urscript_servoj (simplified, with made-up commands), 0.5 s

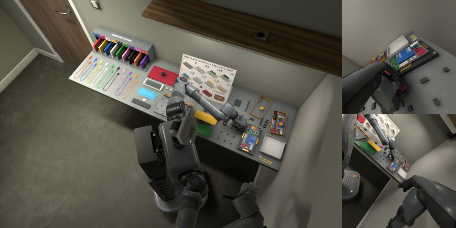R joints 95 142 -62 125 -44 91 144, 276 -317 1179, -4 -24 -97, 65 73 -21, 96, tips 17 -13 122, 29 106 123, 6 107 125, -18 107 121. L joints 18 68 -41 133 38 -57 37, 485 162 813, 0 0 -100, -88 48 0, 1, tips 17 -32 108, 25 -56 109, 6 -44 70, -13 -40 62. Torso joints 579. Base. Camera 14 -427 2304, 2 48 -88, 98 -20 -8
right: servoj([1.6644, 2.4716, -1.0794, 2.1776, -0.7737, 1.5925, 2.5075])
right: rq_move(0)
right: set_thumb([0.017, -0.013, 0.122])
right: set_index([0.029, 0.106, 0.123])
right: set_middle([0.006, 0.107, 0.125])
right: set_ring([-0.018, 0.107, 0.121])
left: servoj([0.3079, 1.1873, -0.7200, 2.3201, 0.6686, -0.9924, 0.6538])
left: rq_move(253)
left: set_thumb([0.017, -0.032, 0.108])
left: set_index([0.025, -0.056, 0.109])
left: set_middle([0.006, -0.044, 0.070])
left: set_ring([-0.013, -0.040, 0.062])
set_torso([0.579])
set_base([0.000, 0.000, 0.0000])

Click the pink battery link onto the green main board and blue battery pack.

right: servoj([1.6636, 2.4709, -1.0807, 2.1767, -0.7745, 1.5917, 2.5064])
right: set_index([0.029, 0.106, 0.124])
left: servoj([0.3887, 1.1625, -0.7138, 2.3150, 0.7254, -1.0566, 0.6557])
left: rq_move(254)
left: set_thumb([0.018, -0.037, 0.106])
left: set_index([0.025, -0.051, 0.107])
left: set_middle([0.006, -0.044, 0.066])
left: set_ring([-0.013, -0.041, 0.059])
set_base([0.000, 0.000, 0.0002])
